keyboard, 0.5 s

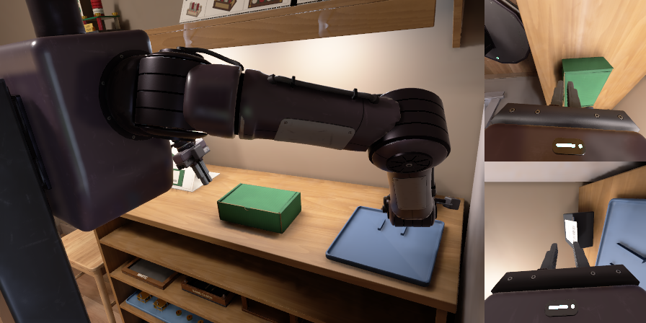R 415 440 835, 47 27 84, -11 96 -25, 30. L -164 422 990, 36 93 -9, 58 -15 80, 7. Base. Camera 1368, -4 35 94, 99 12 0

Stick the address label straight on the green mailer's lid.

R> f15 s1 L> f15
